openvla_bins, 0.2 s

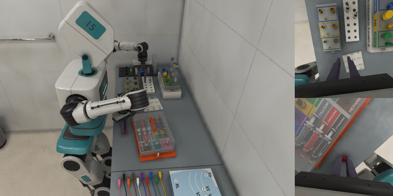R -146 213 1386, -2 82 58, -75 37 -55, 16. L -37 -129 1612, -2 82 58, 99 -7 14, 28. Base. Camera 994, 2 -82 -58

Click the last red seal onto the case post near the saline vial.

128 114 118 128 128 128 0 128 128 128 128 128 128 56 128 128 128
